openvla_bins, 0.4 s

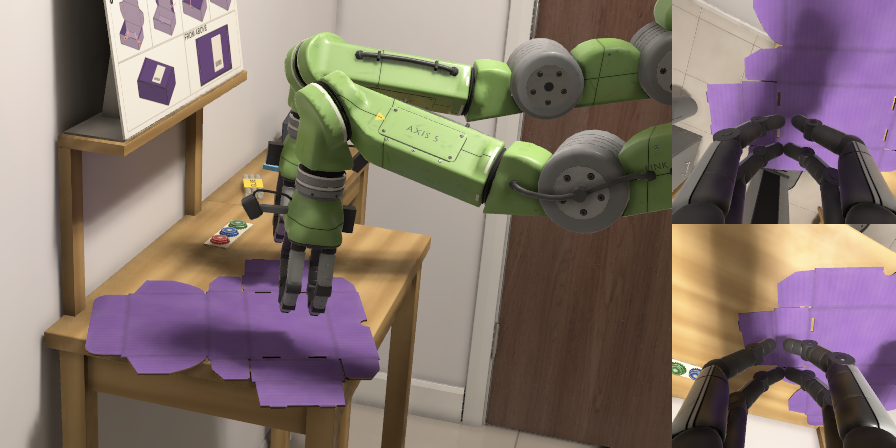R -64 16 1618, -16 92 35, 12 37 -92, 6, tips 18 -16 145, 18 7 143, -18 7 144, -18 -7 144. L -45 100 1403, -16 93 34, -13 -36 92, 6, tips 18 15 145, 18 -7 143, -18 -7 144, -18 7 144. Base. Camera 1498, 6 -93 -36

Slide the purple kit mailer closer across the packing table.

125 149 146 129 134 112 32 128 127 128 128 128 127 128 128 127 128 127 128 125 150 146 131 135 115 31 128 128 128 128 128 128 128 127 128 128 129 128 128 128 128
